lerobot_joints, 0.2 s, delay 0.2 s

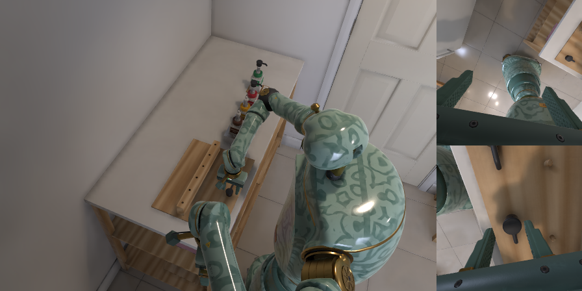R joints 61 56 -89 125 86 -95 25, 331 -223 53, 0 0 -100, 97 -24 0, 47. L joints 143 53 -108 123 160 -112 103, 350 218 409, 0 0 -100, 0 -100 0, 110. Torso joints 346. Base. Camera 300 563 1292, 7 -63 -77, -99 -15 3
{"right_j1.pos": 61.3, "right_j2.pos": 55.5, "right_j3.pos": -89.0, "right_j4.pos": 125.4, "right_j5.pos": 85.7, "right_j6.pos": -95.2, "right_j7.pos": 25.5, "right_grip.pos": 43, "left_j1.pos": 142.7, "left_j2.pos": 52.5, "left_j3.pos": -108.4, "left_j4.pos": 123.3, "left_j5.pos": 159.7, "left_j6.pos": -111.9, "left_j7.pos": 103.3, "left_grip.pos": 100, "t1.pos": 346.1, "forward.pos": 0.0, "left.pos": 0.0, "turn_left.pos": 0.0}

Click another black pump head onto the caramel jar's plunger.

{"right_j1.pos": 58.3, "right_j2.pos": 54.5, "right_j3.pos": -89.0, "right_j4.pos": 121.5, "right_j5.pos": 81.5, "right_j6.pos": -91.3, "right_j7.pos": 22.0, "right_grip.pos": 43, "left_j1.pos": 142.7, "left_j2.pos": 52.6, "left_j3.pos": -108.5, "left_j4.pos": 123.3, "left_j5.pos": 159.7, "left_j6.pos": -112.0, "left_j7.pos": 103.3, "left_grip.pos": 100, "t1.pos": 346.0, "forward.pos": 0.0, "left.pos": -0.1, "turn_left.pos": 0.0}
